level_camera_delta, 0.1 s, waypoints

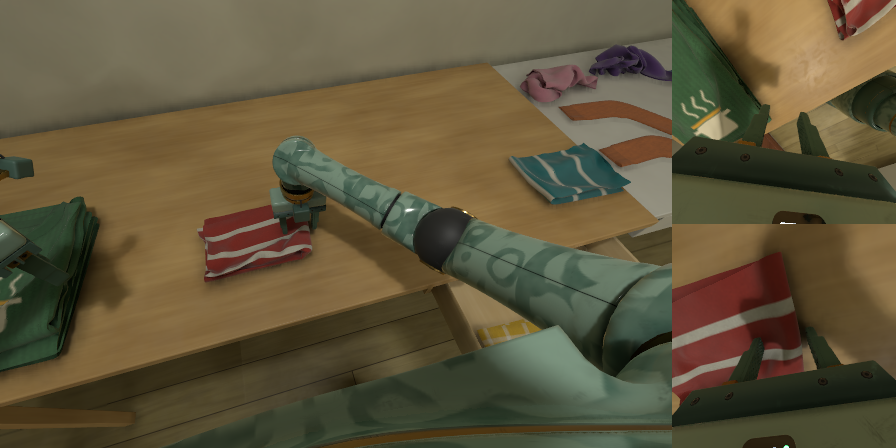R -87 579 385, -8 100 -2, 97 8 25, 59. L -433 402 190, -1 100 0, 86 0 -50, 39. Base. Head -15 56. Camera 1394, 0 83 56, 100 0 0

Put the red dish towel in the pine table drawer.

R501503500500500500500 L499500501500500500500 B500500500
